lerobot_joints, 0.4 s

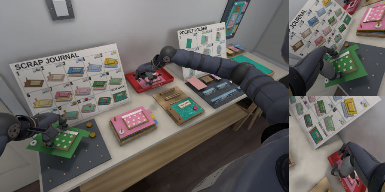R joints 75 37 -75 84 68 -58 17, 650 -135 78, -1 0 -100, 86 51 0, 18, tips 17 24 107, 17 70 108, 6 44 74, -10 40 66, -22 39 59. L joints 63 74 -64 112 82 -55 2, 509 300 94, 0 0 -100, -83 56 0, 57, tips 14 -11 125, 24 -81 126, 7 -85 125, -10 -43 56, -22 -41 51. Torso joints 603. Base. Camera 106 206 598, 61 -39 -69, -50 -86 6
{"right_j1.pos": 74.9, "right_j2.pos": 37.0, "right_j3.pos": -75.5, "right_j4.pos": 84.1, "right_j5.pos": 67.9, "right_j6.pos": -58.3, "right_j7.pos": 16.7, "right_grip.pos": 19, "right_thumb_x.pos": 16.6, "right_thumb_y.pos": 23.9, "right_thumb_z.pos": 106.8, "right_index_x.pos": 16.8, "right_index_y.pos": 69.7, "right_index_z.pos": 108.2, "right_middle_x.pos": 6.4, "right_middle_y.pos": 43.8, "right_middle_z.pos": 74.0, "right_ring_x.pos": -10.2, "right_ring_y.pos": 39.9, "right_ring_z.pos": 66.1, "right_little_x.pos": -21.7, "right_little_y.pos": 39.3, "right_little_z.pos": 59.4, "left_j1.pos": 62.6, "left_j2.pos": 74.3, "left_j3.pos": -64.3, "left_j4.pos": 112.0, "left_j5.pos": 81.9, "left_j6.pos": -55.0, "left_j7.pos": 2.0, "left_grip.pos": 59, "left_thumb_x.pos": 14.1, "left_thumb_y.pos": -11.2, "left_thumb_z.pos": 124.5, "left_index_x.pos": 24.5, "left_index_y.pos": -80.6, "left_index_z.pos": 125.6, "left_middle_x.pos": 7.1, "left_middle_y.pos": -85.4, "left_middle_z.pos": 125.4, "left_ring_x.pos": -10.1, "left_ring_y.pos": -43.3, "left_ring_z.pos": 55.6, "left_little_x.pos": -21.8, "left_little_y.pos": -41.5, "left_little_z.pos": 51.4, "t1.pos": 602.9, "forward.pos": 0.0, "left.pos": 0.0, "turn_left.pos": 0.0}

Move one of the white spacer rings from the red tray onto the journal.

{"right_j1.pos": 76.9, "right_j2.pos": 26.0, "right_j3.pos": -74.1, "right_j4.pos": 55.5, "right_j5.pos": 73.9, "right_j6.pos": -54.5, "right_j7.pos": 1.2, "right_grip.pos": 19, "right_thumb_x.pos": 16.6, "right_thumb_y.pos": 24.0, "right_thumb_z.pos": 106.8, "right_index_x.pos": 16.9, "right_index_y.pos": 69.8, "right_index_z.pos": 108.2, "right_middle_x.pos": 6.4, "right_middle_y.pos": 43.9, "right_middle_z.pos": 73.2, "right_ring_x.pos": -10.2, "right_ring_y.pos": 39.8, "right_ring_z.pos": 65.9, "right_little_x.pos": -21.4, "right_little_y.pos": 39.3, "right_little_z.pos": 59.4, "left_j1.pos": 62.5, "left_j2.pos": 74.3, "left_j3.pos": -64.4, "left_j4.pos": 112.0, "left_j5.pos": 81.9, "left_j6.pos": -54.9, "left_j7.pos": 1.9, "left_grip.pos": 44, "left_thumb_x.pos": 16.8, "left_thumb_y.pos": -41.5, "left_thumb_z.pos": 118.2, "left_index_x.pos": 22.8, "left_index_y.pos": -65.6, "left_index_z.pos": 123.6, "left_middle_x.pos": 6.3, "left_middle_y.pos": -70.1, "left_middle_z.pos": 122.5, "left_ring_x.pos": -10.2, "left_ring_y.pos": -43.6, "left_ring_z.pos": 55.3, "left_little_x.pos": -21.4, "left_little_y.pos": -41.5, "left_little_z.pos": 51.4, "t1.pos": 603.5, "forward.pos": 0.0, "left.pos": 0.0, "turn_left.pos": 0.0}
